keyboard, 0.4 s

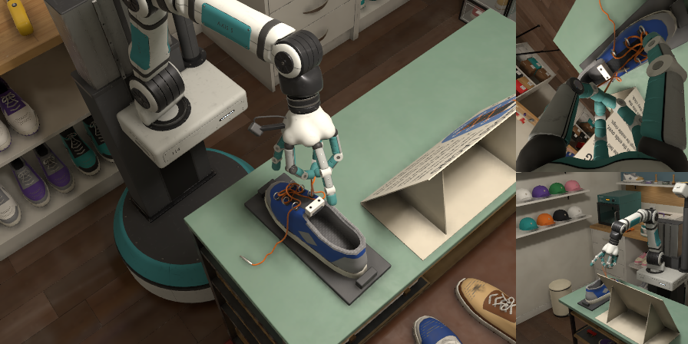R 35 908 632, 9 92 -39, 81 16 56, 0, tips 0 -6 135, 89 -29 145, 4 4 136, -7 4 134, -89 -29 145. Base. Camera 1114, -7 81 58, 100 8 0

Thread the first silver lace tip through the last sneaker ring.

> f2 s2 i1 e2 l1
